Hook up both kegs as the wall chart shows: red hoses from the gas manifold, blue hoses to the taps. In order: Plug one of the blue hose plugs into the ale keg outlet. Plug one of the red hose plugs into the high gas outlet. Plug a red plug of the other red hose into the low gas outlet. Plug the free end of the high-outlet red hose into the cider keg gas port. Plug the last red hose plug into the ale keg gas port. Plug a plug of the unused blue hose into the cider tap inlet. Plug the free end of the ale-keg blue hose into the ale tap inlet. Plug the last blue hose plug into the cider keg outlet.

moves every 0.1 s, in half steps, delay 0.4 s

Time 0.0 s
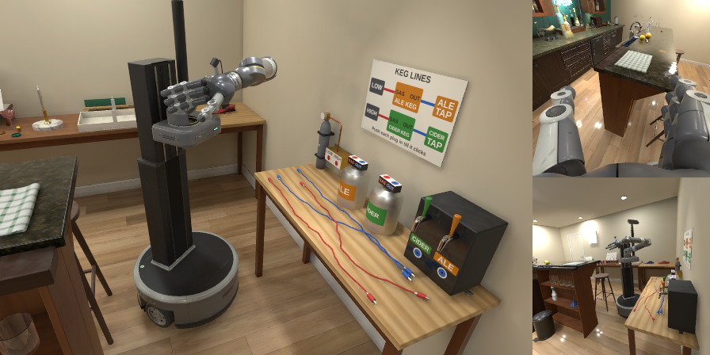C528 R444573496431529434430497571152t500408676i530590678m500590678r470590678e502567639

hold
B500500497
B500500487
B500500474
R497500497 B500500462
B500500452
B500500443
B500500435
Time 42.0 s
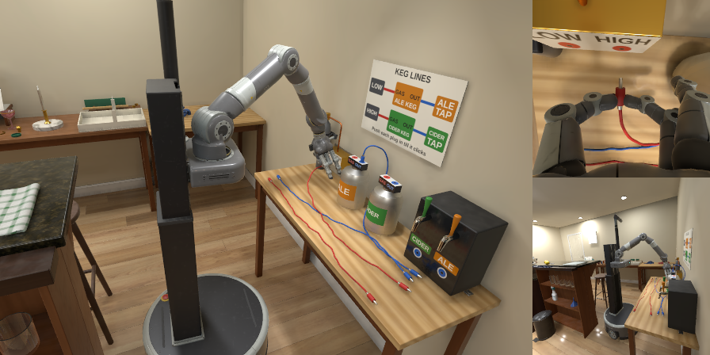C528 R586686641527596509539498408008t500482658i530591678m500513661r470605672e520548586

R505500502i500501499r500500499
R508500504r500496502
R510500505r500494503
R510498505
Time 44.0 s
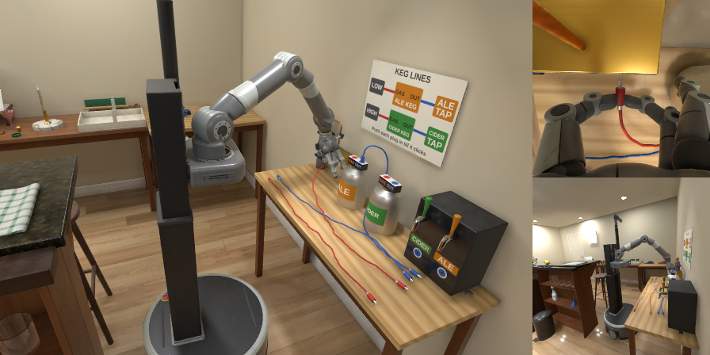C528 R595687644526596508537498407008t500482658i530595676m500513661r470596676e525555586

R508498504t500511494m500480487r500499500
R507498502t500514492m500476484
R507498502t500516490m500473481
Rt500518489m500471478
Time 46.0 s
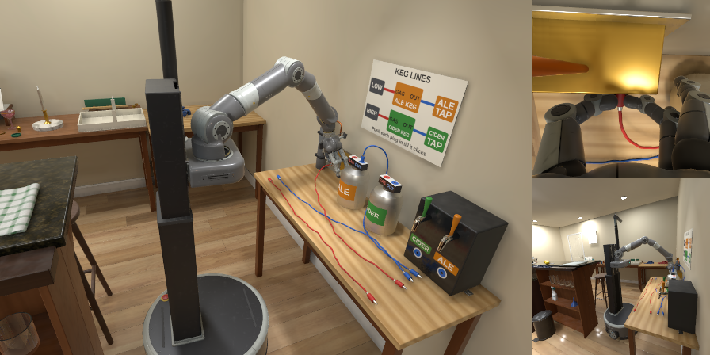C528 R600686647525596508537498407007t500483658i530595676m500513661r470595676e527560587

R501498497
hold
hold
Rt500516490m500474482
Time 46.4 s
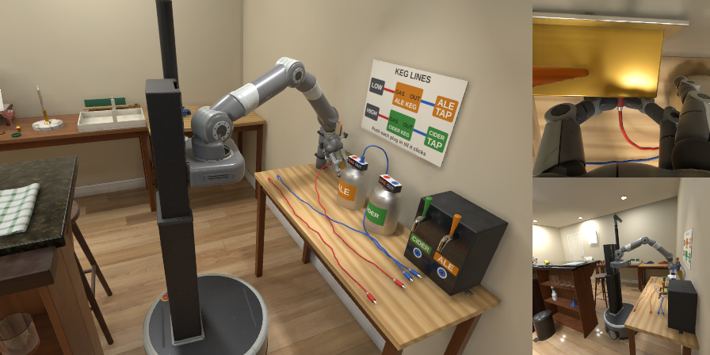C528 R600686647525597508537498407007t500483657i530595676m500513660r470595676e527560586

Rt500505498m500491496
Rt500499500m500500501
Rt500498500m500502500
Rt500497499m500503499
Rt500496499i500502499m500505499r500502499
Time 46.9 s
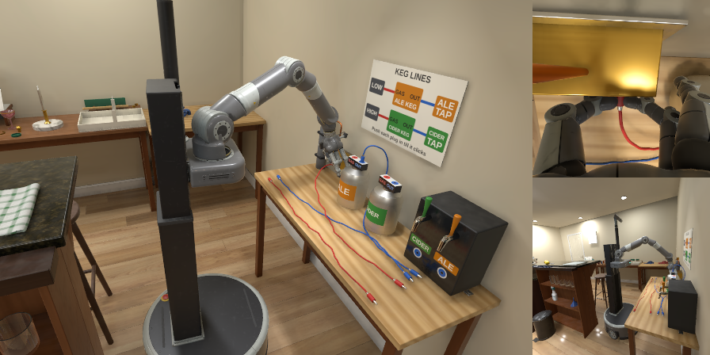C528 R600686647525596508537498407007t500482658i530595676m500513661r470595676e527559586

Rt500491501i500515492m500510499r500515492
Rt500492500i500517491m500507499r500517491
Rt500497500i500516490r500516490
Rt500501500i500515490m500501500r500515490
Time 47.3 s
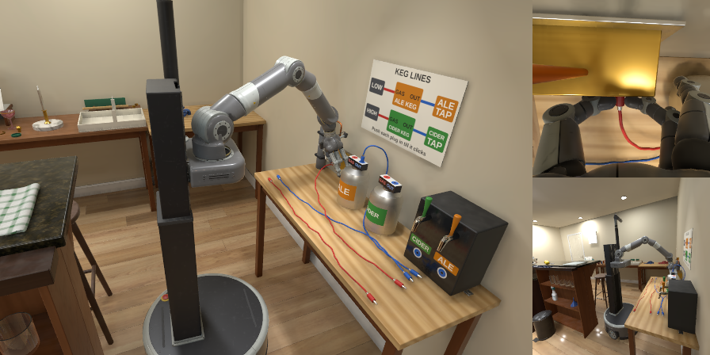C528 R600686647526596508537498407013t500479658i530595676m500516661r470595676e527559586

Ri500513491r500513491
Ri500510492r500509493
R498500501r500504496
Ri500503497r500503497
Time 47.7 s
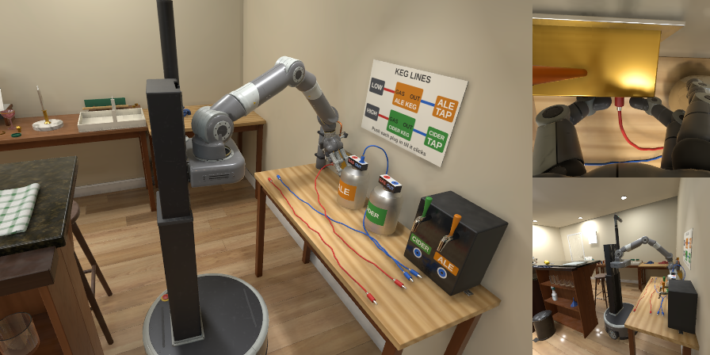C528 R600686647526596508537498407027t500473658i530610668m500523660r470610668e527559586

R496496499i500504496r500505496
R490490495
R482484492i500505496r500503497
R471476489i500503497
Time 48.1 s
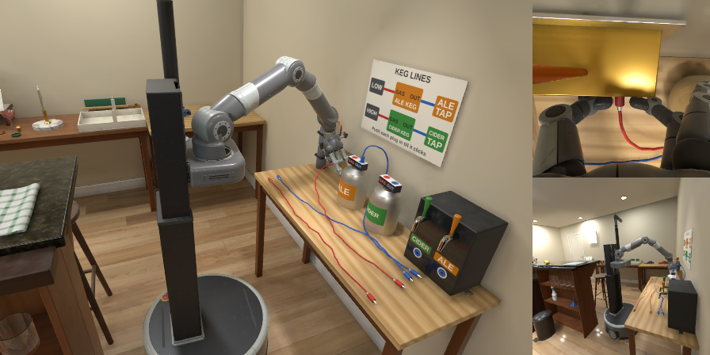C528 R600686647526596508537498407025t500475658i530621660m500523660r470621660e527559587

R459470487500496500500i500503497e481454483
R448472485502490499500i500501499
R440476481502484499500
R432486482502478499500
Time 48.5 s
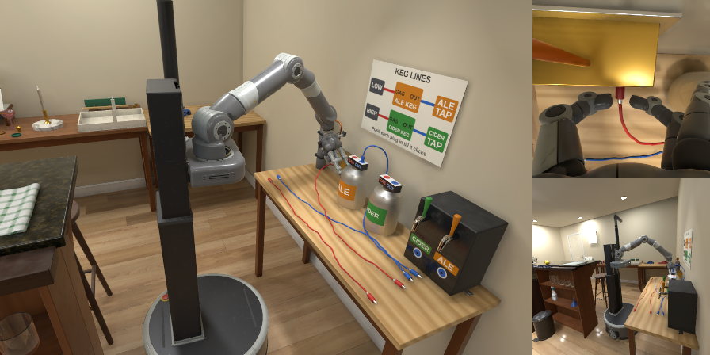C528 R598684646526596508537498407025t500475658i530622659m500523660r470625657e525556586

R426496484502472499500
R426506484502468499500
R428510483502464499500
R431510486504464499500
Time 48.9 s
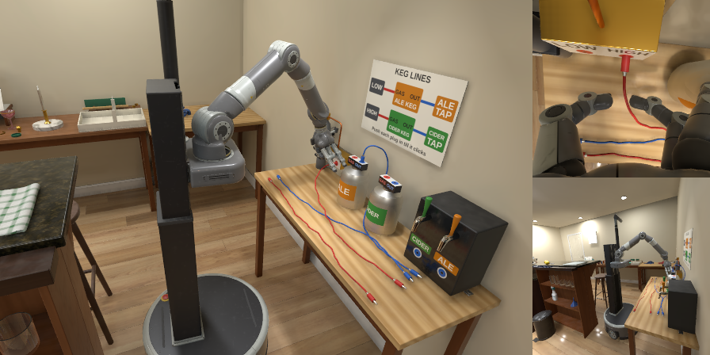C528 R585678642526596512545499411025t500475658i530625657m500523660r470625657e520544582

R435508490504464499500
R437510491504464499500
R442510493504464499500
R446512492502464499500
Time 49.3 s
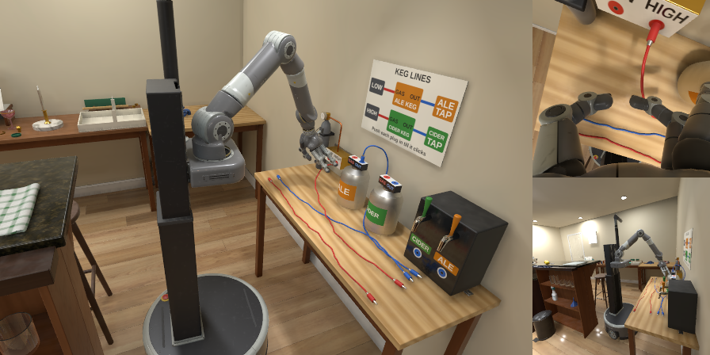C528 R569679639523595520567499426025t500475658i530625657m500523660r470625657e516536578

R445510494504464499500
R447510494504466499500
R444510492504464499500
R444510492504464499500
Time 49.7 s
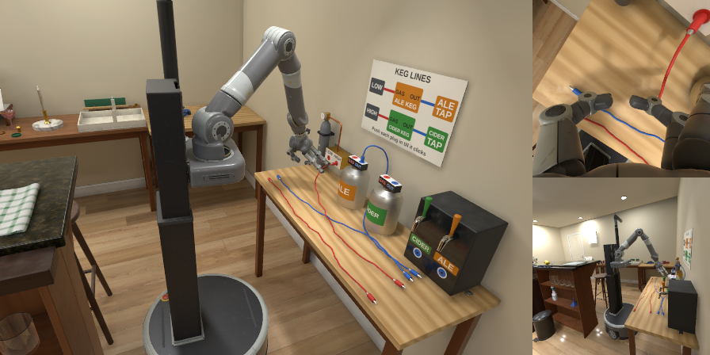C528 R557681637519594528583499444025t500475658i530625657m500523660r470625657e515533574

R447510494504464499500
R447510496504464499500
R452512496504464499500
R454510497504464499500
